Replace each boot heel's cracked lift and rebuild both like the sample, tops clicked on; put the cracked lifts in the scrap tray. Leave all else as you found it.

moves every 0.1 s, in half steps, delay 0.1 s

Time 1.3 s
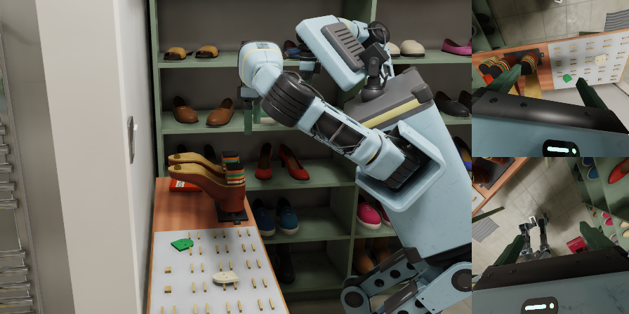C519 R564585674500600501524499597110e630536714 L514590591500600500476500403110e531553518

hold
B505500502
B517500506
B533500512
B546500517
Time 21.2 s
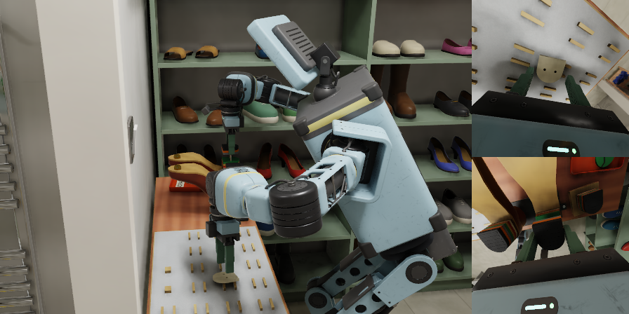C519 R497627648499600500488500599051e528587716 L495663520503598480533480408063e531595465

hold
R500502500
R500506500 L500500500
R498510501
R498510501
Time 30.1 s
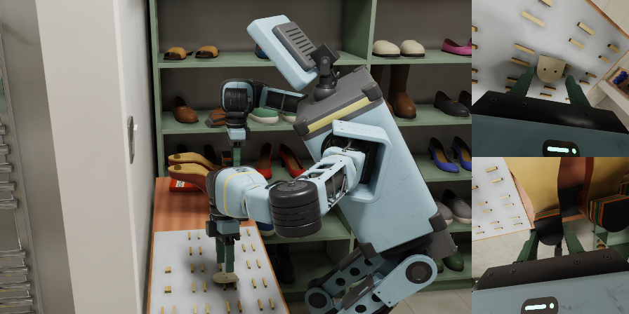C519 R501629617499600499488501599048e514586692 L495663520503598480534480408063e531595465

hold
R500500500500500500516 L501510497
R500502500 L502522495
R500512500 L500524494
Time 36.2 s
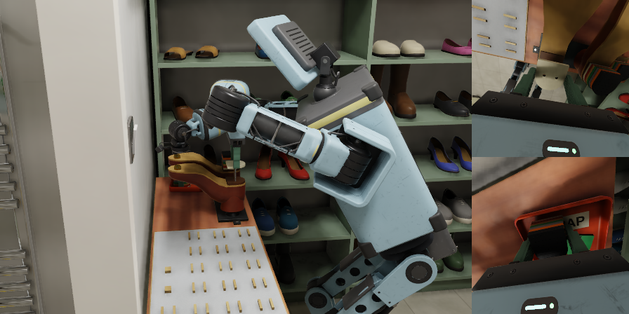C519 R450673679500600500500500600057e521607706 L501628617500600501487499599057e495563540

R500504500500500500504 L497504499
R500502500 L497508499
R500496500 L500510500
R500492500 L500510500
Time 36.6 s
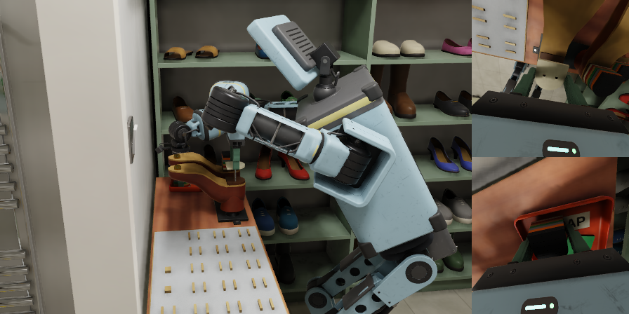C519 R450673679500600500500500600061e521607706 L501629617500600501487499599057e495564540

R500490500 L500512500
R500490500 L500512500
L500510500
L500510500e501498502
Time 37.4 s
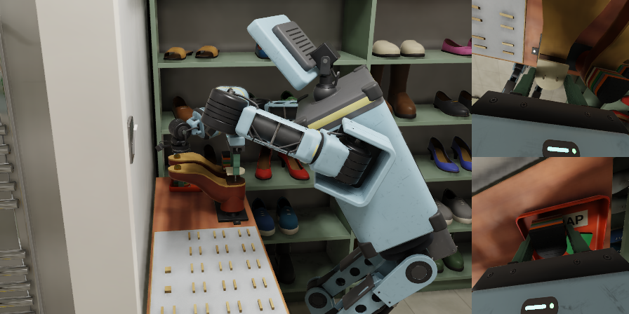C519 R450671679500600500500500600061e521606706 L501634617500600501487499599057e494565541

L500510500
L500510500
L500510500
L500510500
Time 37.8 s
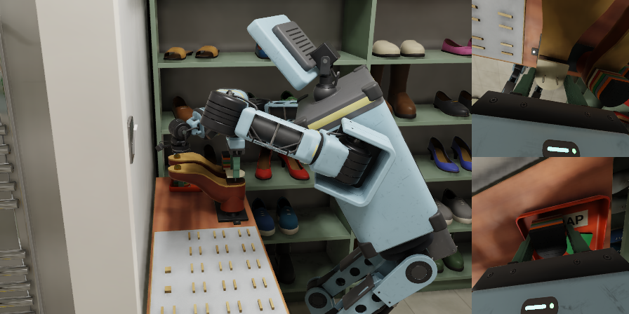C519 R450671679500600500500500600061e521606706 L501636617500600501487499599057e494566541

L500510500
L500510500
L500510500
L500512500
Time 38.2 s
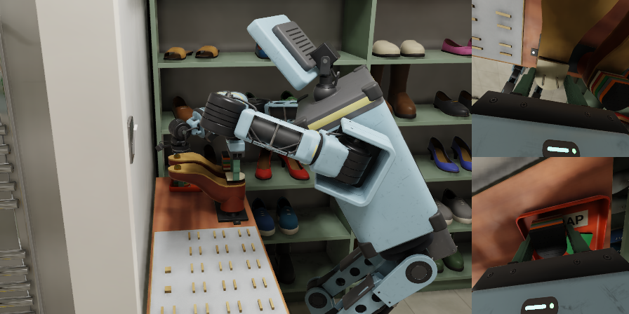C519 R450671679500600500500500600061e521606706 L501638617500600501487499599057e494567541

L500512500
L500510500
hold
hold
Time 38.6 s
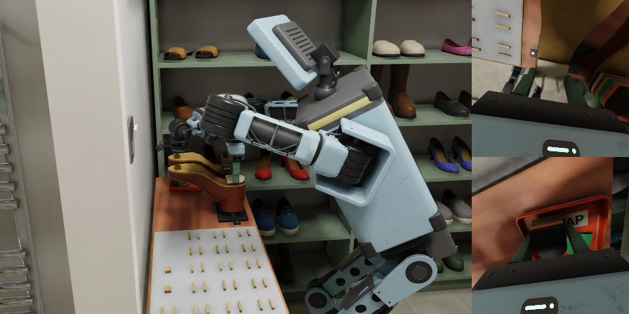C519 R450671679500600500500500600061e521606706 L501640617500600501487499599057e493569541

R500500500500500500460 L500502500500500500510
R500500500500500500460 L500502500500500500508
R500500500500500500460
R500500500500500500490
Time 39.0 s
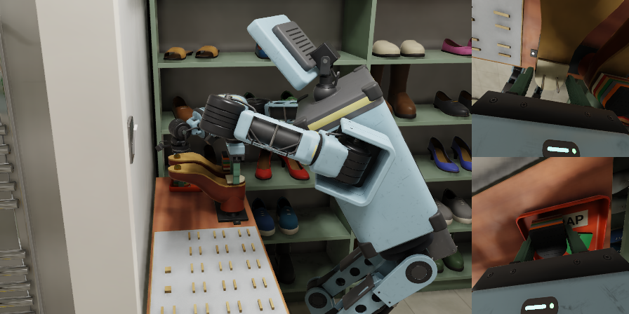C519 R450671679500600500500500600055e521606706 L501641617500600501487499599065e493569542

R500498500500500500490 L501498502
R500486500500500500490 L501484502
R500470500 L500466500
R500452500 L499444498
R500436500 L500430496
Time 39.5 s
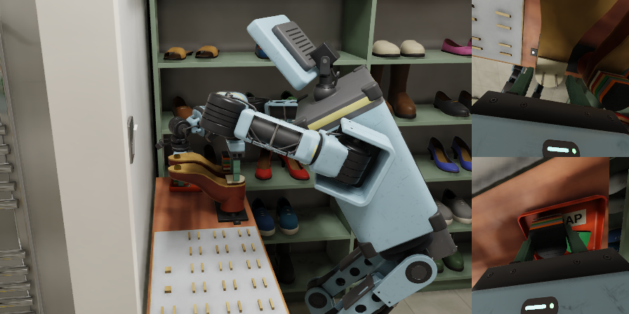C519 R450668679500600500500500600055e521605707 L501637617500600501487499599065e494567541

R499418498500498500500 L502432476
R501406497 L501446451
R505398492500496500500 L502470425
R512396485e502444499 L504488407e515496407
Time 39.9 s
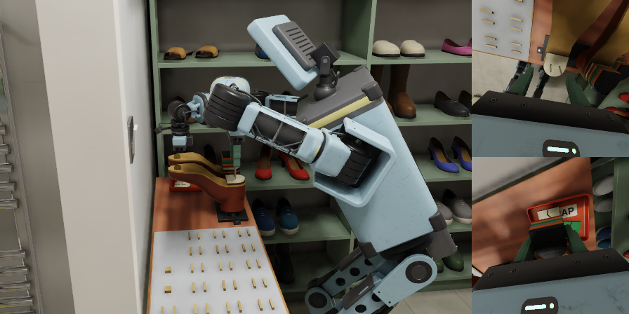C519 R450651679499600500499500600055e521597708 L501623612499600501487499599065e496561534

R520402473499496498500 L506496400e521500401
R533412462499496498500 L506498400e525506401
R544428447500496500500 L506498400e530512402
R555446435500496500500 L504496402e537514403
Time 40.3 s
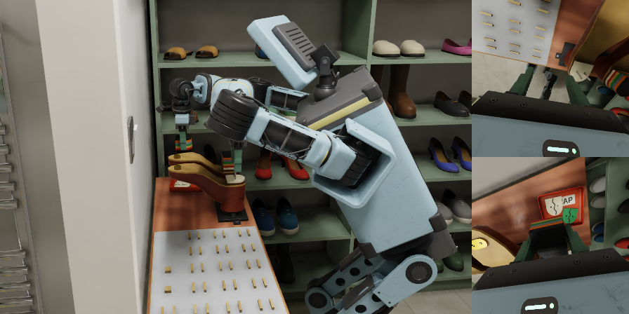C519 R454630673500600500496500600055e522586708 L502621590499600501487499599065e501561513

R560468427500496500500 L505498409
R563482423500496500500 L504498418
R564492421 L501498440
R566498418497498499500 L500498460
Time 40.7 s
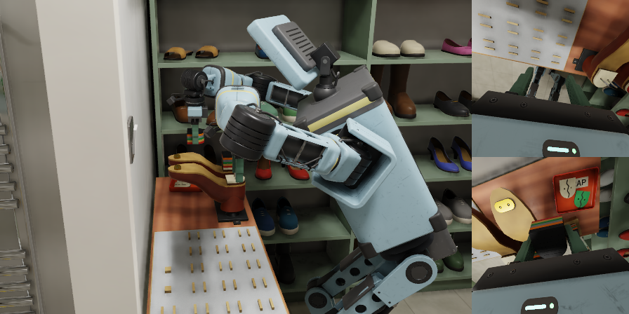C519 R467621658499600500493500600055e523582709 L503621570499600501487499599065e509565493

R566500418497496499500 L501498480
R568502419
R566500420500498500500e484488468 L500500500
R566500420500496500500e485482465
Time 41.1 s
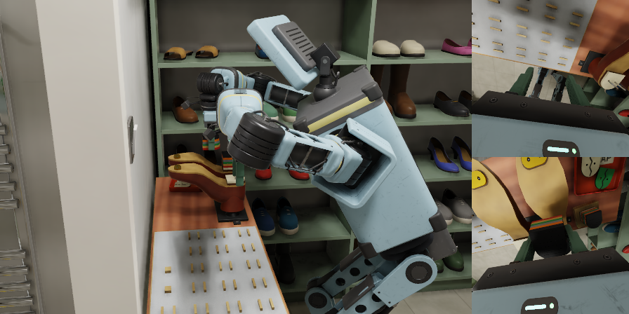C519 R482621640499600499491500600055e521582705 L503620565499600501487499599065e512567488

R564500421 Le501498502
R560502427499498498500
R547510442
R534524460500498500500
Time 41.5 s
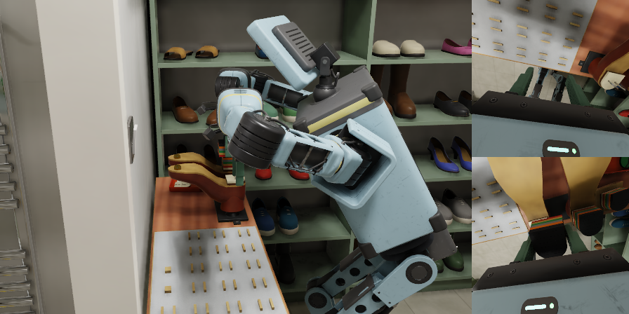C519 R496621622499600500489500599055e517578696 L503620565499600501487499599065e512567488

R518526479
R505524492
R500514500
hold
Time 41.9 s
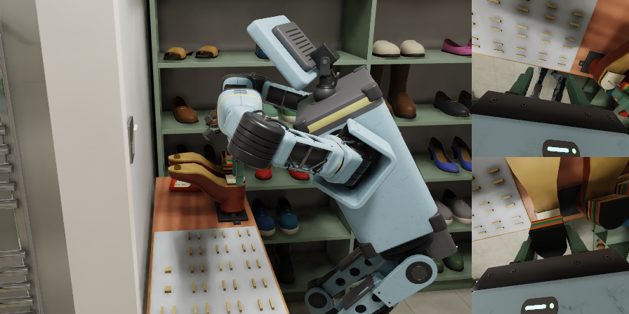C519 R501626617499600500488500599055e515580692 L503621565499600501487499599065e512567488

R500500500
hold
R500500500
R501504502
R503508501
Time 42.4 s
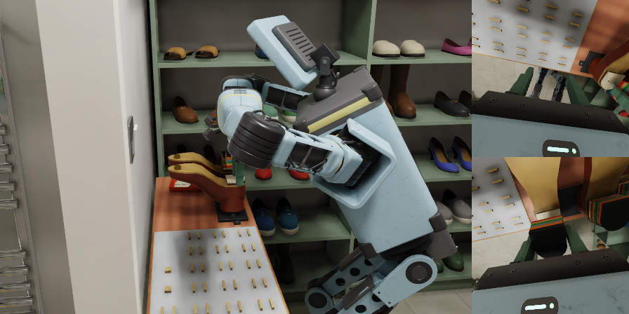C519 R501627617499600500488500599055e515580692 L503621565499600501487499599065e512567488

R502510499
R500510500
R500510500
R500510500
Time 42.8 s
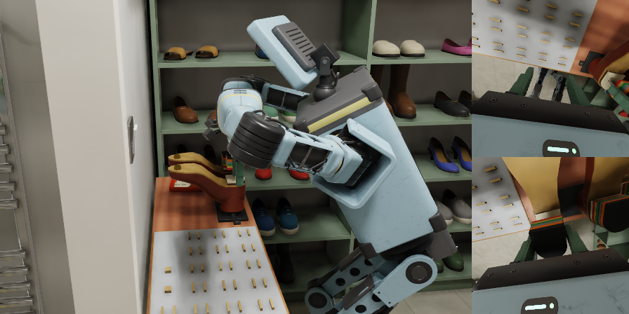C519 R501630617499600500488500599055e515582692 L503621565499600501487499599065e512567488

R500510500
R500510500
R500510500
R500510500
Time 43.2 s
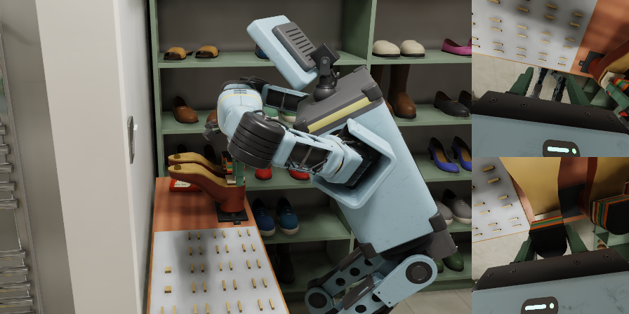C519 R501632617499600500488500599055e514583692 L503621565499600501487499599065e512567488

R500510500
R500510500
R498510501
R498510501
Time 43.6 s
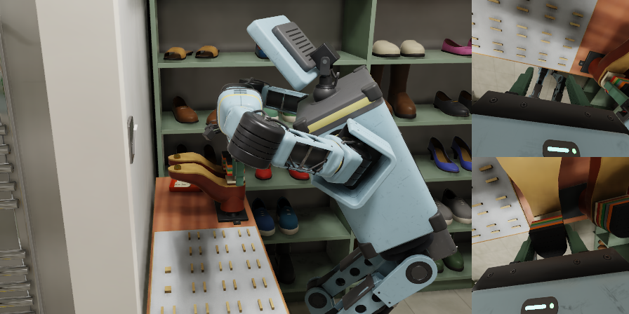C519 R501634617499600500488500599055e514584692 L503621565499600501487499599065e512567488

R500510500
R502510499
R500510500
R500510500
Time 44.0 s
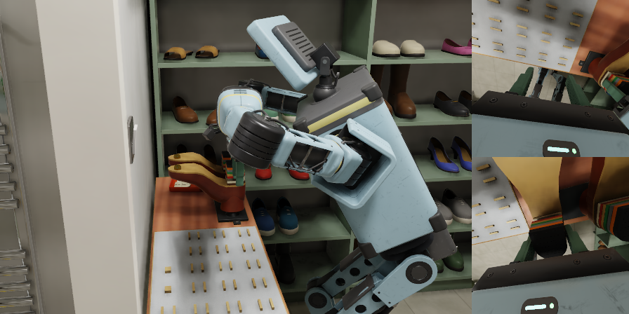C519 R501637617499600500488500599055e514586693 L503621565499600501487499599065e512567488

R500510500
R502510499
hold
hold
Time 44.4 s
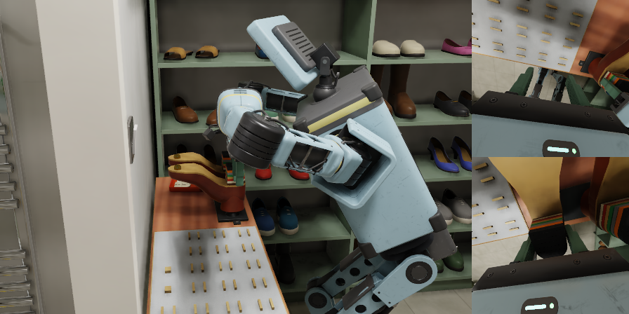C519 R501639617499600500488500599055e514587693 L503620565499600501487499599065e512567488

R500502500500500500510
R500502500500500500506
hold
hold
R500496500
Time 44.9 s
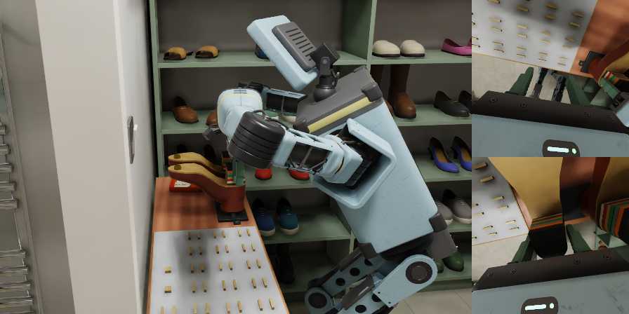C519 R501639617499600500488500599061e514587693 L503621565499600501487499599065e512567488

R500480500
R498464501
R498458501
R498462501
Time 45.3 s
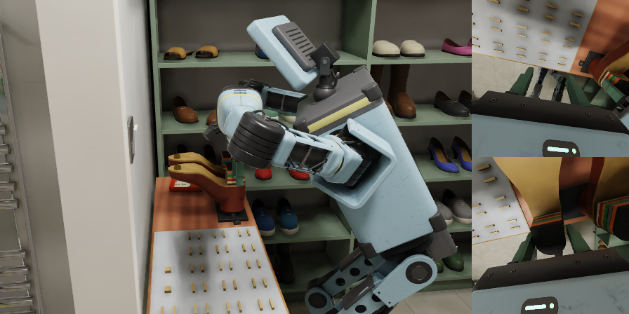C519 R501635617499600499488500599061e514585693 L503621565499600501487499599065e512567488

R500476500
hold
R500500500
hold
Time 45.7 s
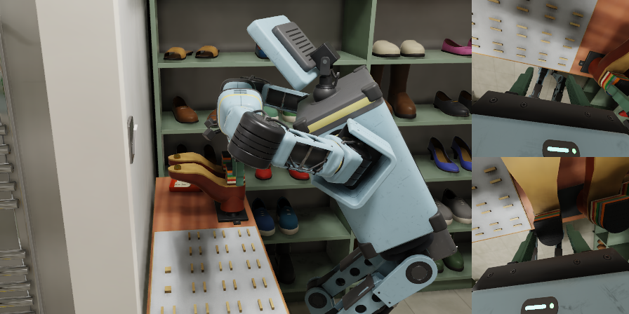C519 R501630617499600500488500599061e514582692 L503621565499600501487499599065e512567488

R500500500500500500460
R500500500500500500460
R500500500500500500460
R500500500500500500490
R500502500500498500490
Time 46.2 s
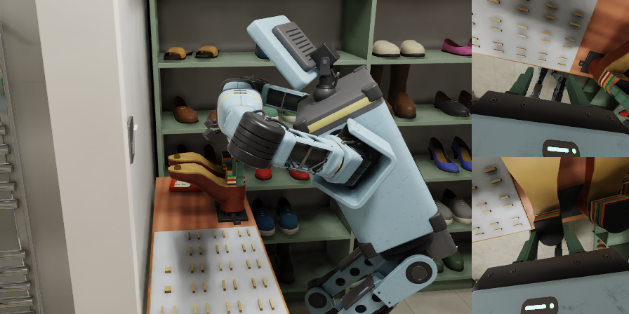C519 R501630617499600500488500599048e514582692 L503621565499600501487499599065e512567488

R500506500500498500490
R500512500
R500518500
R500524500
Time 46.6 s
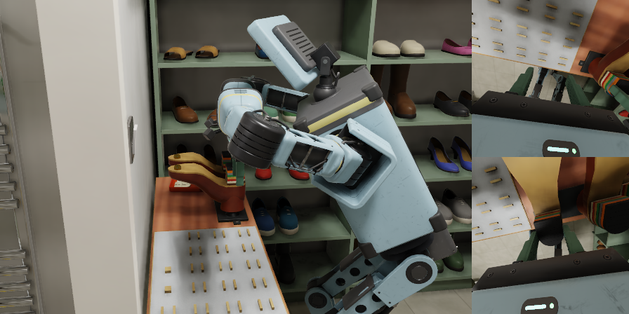C519 R501630617498600499487500599048e514583692 L504620565499600501487499599065e512567488

R500528500
R500532500
R500534500
hold
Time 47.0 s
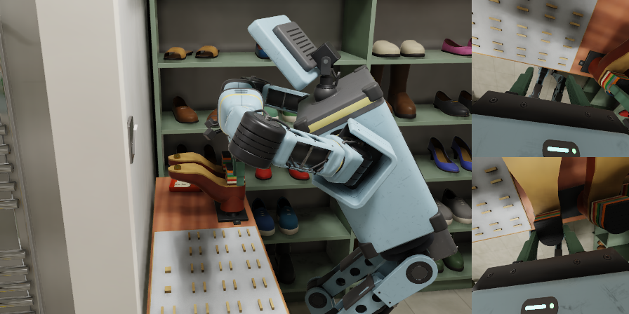C519 R501630617498600499487500599048e514583692 L504620565499600501487499599065e512567488

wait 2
R500522500
R500512500
R500504500
R500496500
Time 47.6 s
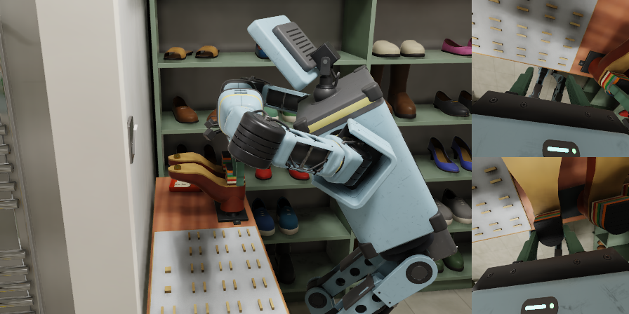C519 R501630617498600499487500599048e514583692 L503621565499600501487499599065e512567488

R500494500
hold
hold
R500494500499500498532
hold
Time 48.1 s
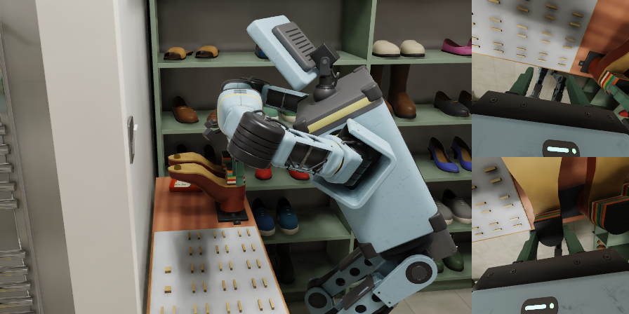C519 R501630617499600499487501599048e514583692 L503620565499600501487499599065e512567488

hold
hold
hold
hold
R500494500e502490499
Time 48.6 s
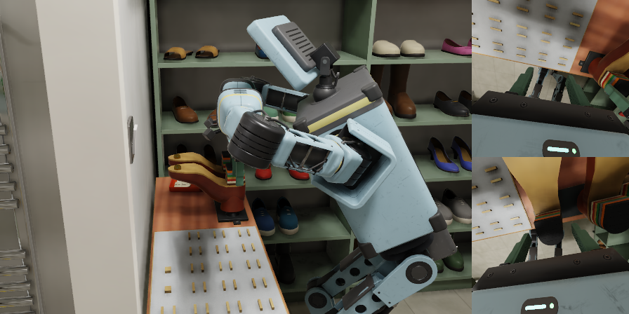C519 R501629617499600499487501599080e514583692 L503620565499600501487499599065e512567488

R500480500
R502462506
R505448513
R507440530
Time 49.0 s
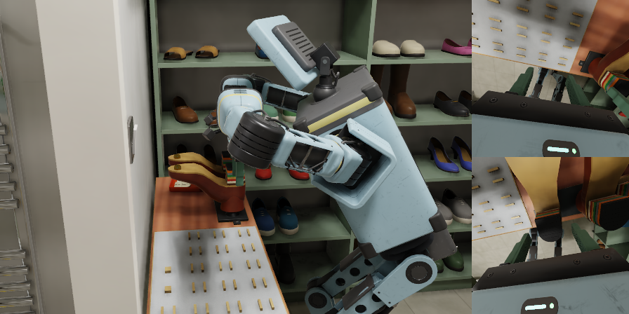C519 R501625617499600499487501599080e515580693 L503621565499600501487499599065e512567488

R514442550
R517448562
R516458560e536472551
R514468548e536470544
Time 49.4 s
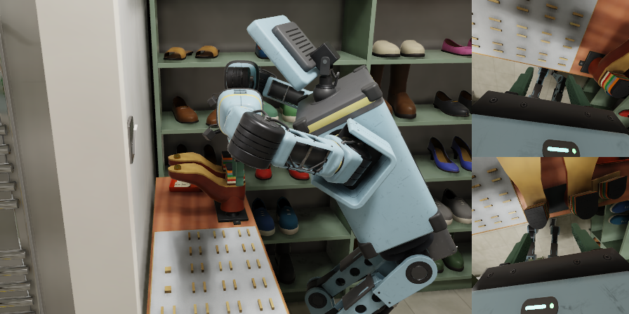C519 R504613627499600499487501599080e520575701 L503621565499600501487499599065e512567488

R508478533e528474530
R505488519e517484517
R503496508e507494508
R501500502
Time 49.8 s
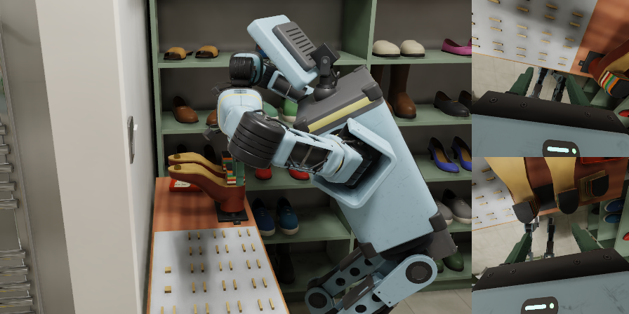C519 R506607635499600499487501599080e526569708 L503620565499600501487499599065e512567488

hold
hold
hold
hold
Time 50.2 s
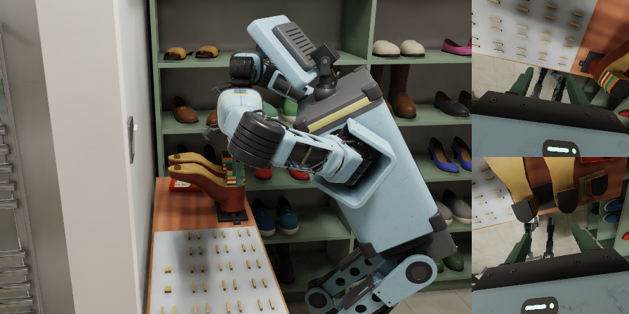C519 R506607635499600499487501599080e526569708 L503620565499600501487499599065e512567488

hold
hold
hold
hold
